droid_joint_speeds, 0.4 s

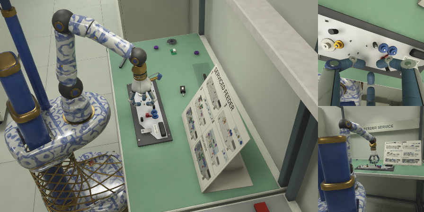R joints 0 4 -48 118 2 59 76, 298 -257 56, -1 -2 -100, -58 -82 2, 28, tips 0 -22 132, 19 11 132, -19 11 133. Torso joints 406. Base. Camera -229 -1307 1093, 37 64 -67, 83 -55 -7

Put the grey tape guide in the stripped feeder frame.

[-0.39, -0.39, 0.42, 0.27, -0.29, 0.03, -0.38, 0.79, 0.000, 0.000, 0.000, 0.000, 0.000, 0.000, 0.000, 0.000, 0.000, 0.000, 0.000, 0.000, 0.000]
